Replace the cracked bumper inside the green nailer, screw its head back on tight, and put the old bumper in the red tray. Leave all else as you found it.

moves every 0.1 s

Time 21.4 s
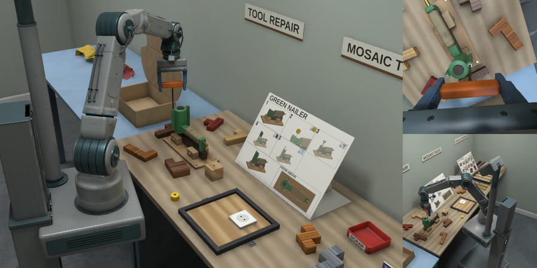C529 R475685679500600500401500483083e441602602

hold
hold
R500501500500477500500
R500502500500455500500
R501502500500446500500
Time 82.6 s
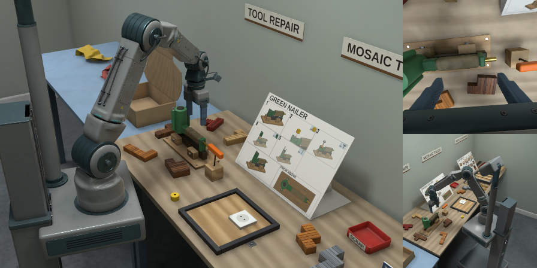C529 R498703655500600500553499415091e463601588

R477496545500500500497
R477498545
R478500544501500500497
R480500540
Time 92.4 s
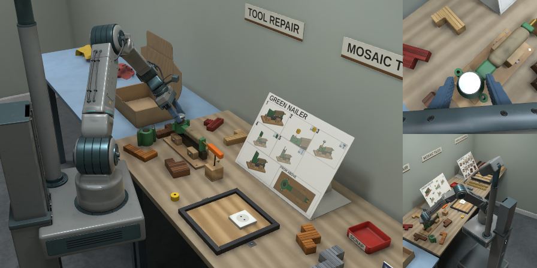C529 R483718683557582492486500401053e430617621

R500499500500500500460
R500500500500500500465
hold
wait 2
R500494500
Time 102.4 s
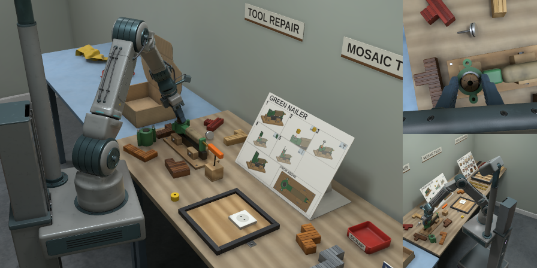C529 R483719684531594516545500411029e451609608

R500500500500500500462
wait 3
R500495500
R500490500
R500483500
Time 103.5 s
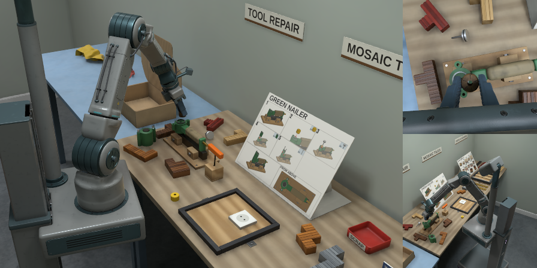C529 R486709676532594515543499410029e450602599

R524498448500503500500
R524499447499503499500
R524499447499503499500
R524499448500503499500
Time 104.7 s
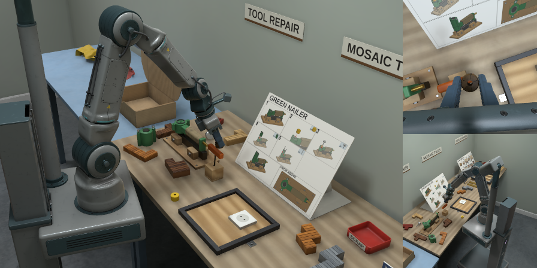C529 R523707611538592510530498405029e451591568

R534498454500503499500
R536498455500503499500
R537499456500503499500
R538499458500503499500
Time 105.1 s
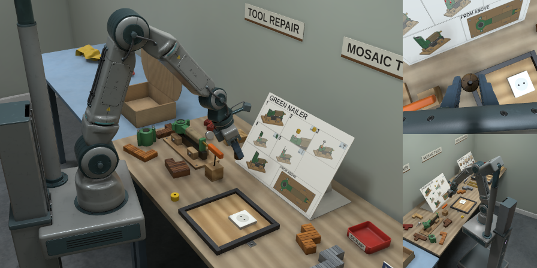C529 R539707592540591509526498403029e458592561

R540499459501503498500
R541498460501503498500
R542499461500503499500
R544499463500503499500
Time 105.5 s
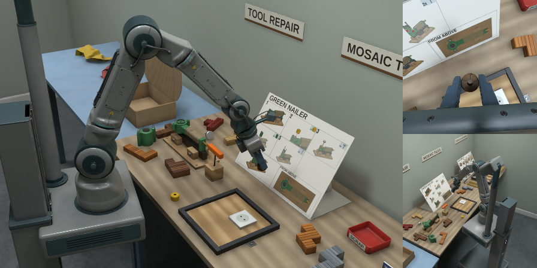C529 R557706575541591507521498402029e468595554

R545499464500503498500
R545499465500503498500
R546499467500503498500
R547499469500503498500
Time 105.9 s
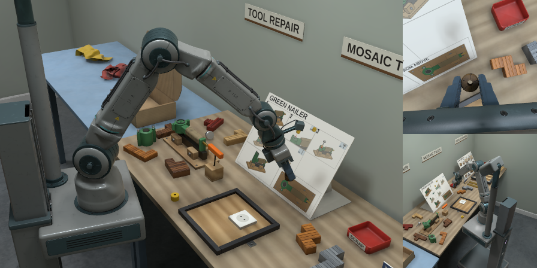C529 R577706560544590506517498401029e481602547

R548498469500503498500
R548498469501504498500
R548500470501503498500e529529482
R548506471500503498500e531533484
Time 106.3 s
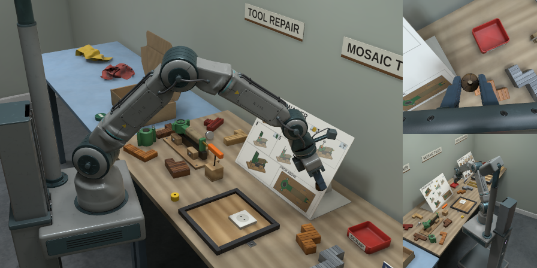C529 R599705547546589505512499401029e494613540

R546513473500503498500
R543524477500503498500
R540533479500503498500
R538538481500503498500
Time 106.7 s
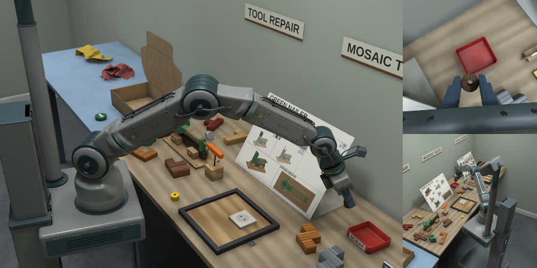C529 R618715537547588503508499400029e508632536

R537538482500503498500
R533535484500503498500
R528530486501502498500
R516518492500501498500
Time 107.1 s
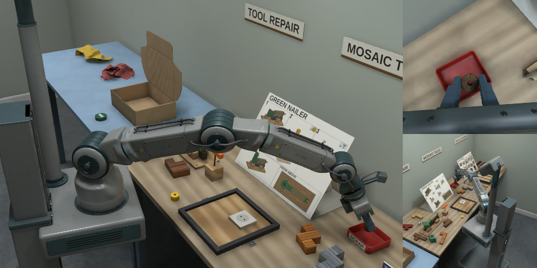C529 R632730530549587502504500400029e519656534

R505506498500501499500
hold
R500499501
hold
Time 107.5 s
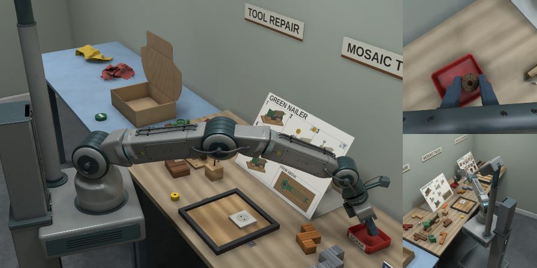C529 R634731529550587501503500400029e519659534

hold
hold
hold
R500507510500492501500
R500514519500485502500
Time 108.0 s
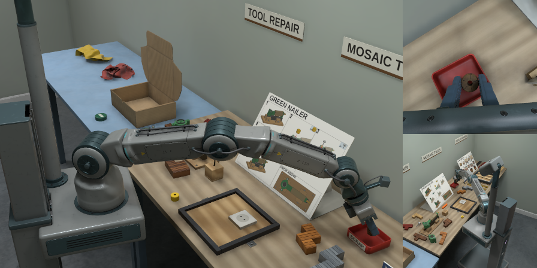C529 R634732531549587504508500400029e520660534

R500522515500489501500
R500523505
R499518500
R499511500
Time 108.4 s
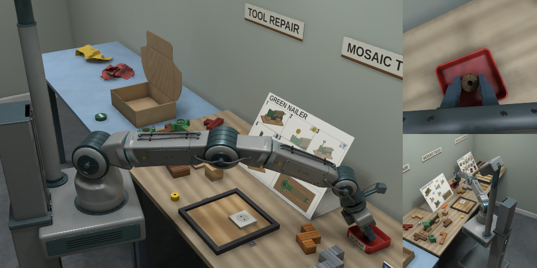C529 R634741535548587508517500402029e521666534

hold
hold
hold
R500501500
R500500500500500501515
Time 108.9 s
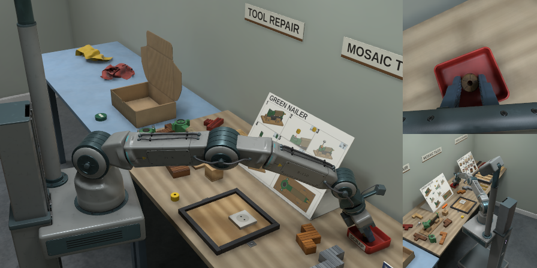C529 R634742535548587508517500401029e521666534

hold
hold
hold
hold
hold
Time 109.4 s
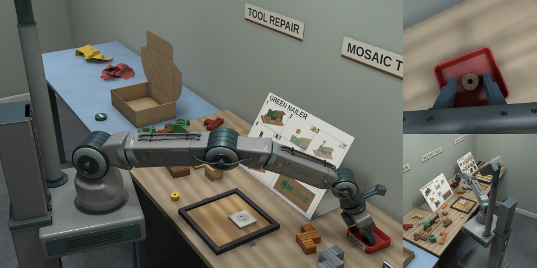C529 R634742535547588508517500401044e521667534

R500485500
R497471500
R481468501499499502500
R464475502497497505503
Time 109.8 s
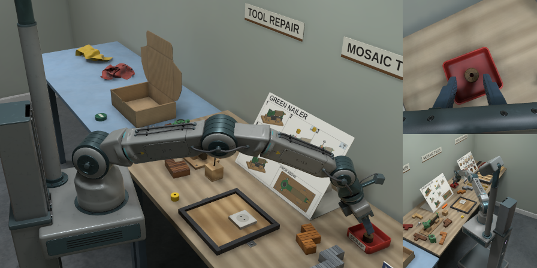C529 R628732535546589508518499402044e519656533

R452483502496496507500
R446491504497497507500
R445495504497497507500
R444497505497497507500
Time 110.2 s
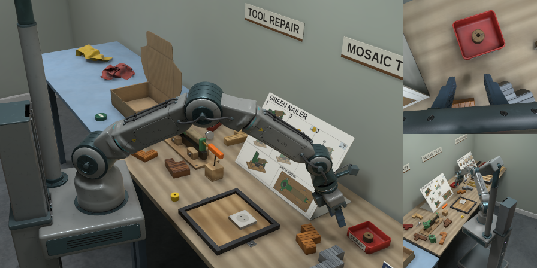C529 R605727536537593505523496403047e508633532

R444499506497496507500
R445501508497496507500
R445502509498497507500
R445503510498497507503
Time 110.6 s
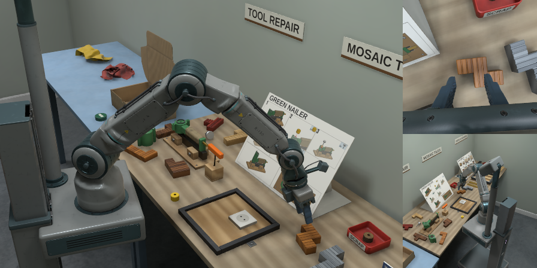C529 R581728539528596503528494404047e497618535

R445502511497496507500
R446502513497496507500
R447503515498497507500
R447503517498497507500
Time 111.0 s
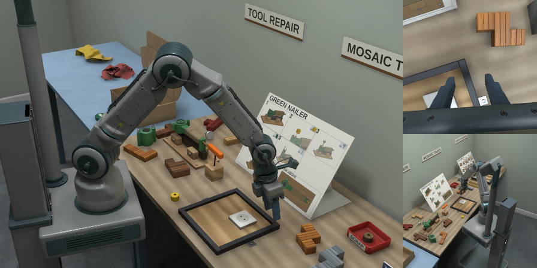C529 R557729544519598500534493406050e488608539

R447502518498496507500
R448502520498496507500
R450502522498497507500e482487512
R451502524498497507500
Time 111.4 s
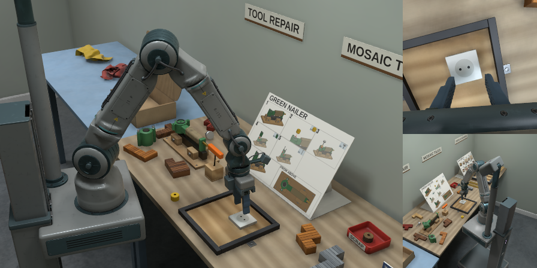C529 R535730553510600497539494408050e479601545

R451502525498496507500
R451502526498496507503
R452502528499496507500
R453502529499497506500
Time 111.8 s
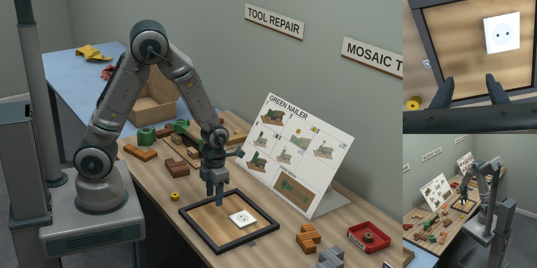C529 R513731564500600495545495411053e471597552

R453502529499497506500
R453502530499497507500
R455502531499496507500
R456502531499496507500
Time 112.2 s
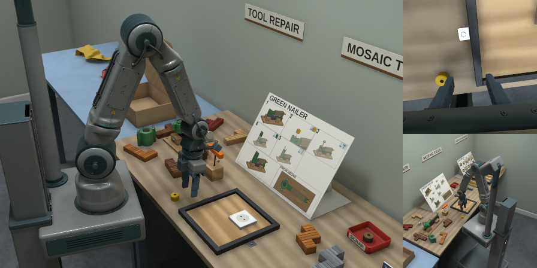C529 R493731576491599492550498414053e466594559

R460501528499497507500
R467501523499498505500
R481501513500499503500
R493500505
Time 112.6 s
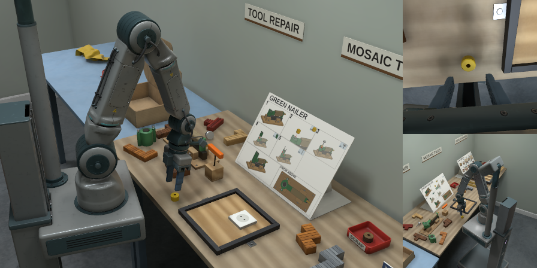C529 R481732584486599491553500415053e464594564

hold
hold
hold
hold
R503514501
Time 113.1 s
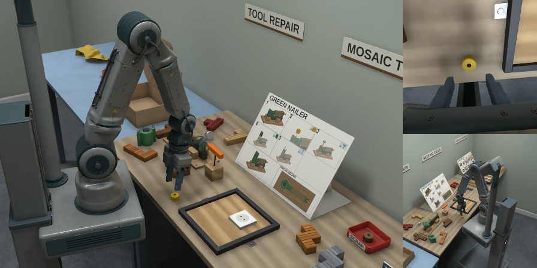C529 R481732584485599491553500415053e464594563

R505527503500500500494
R504529503
R501523501
R499515499
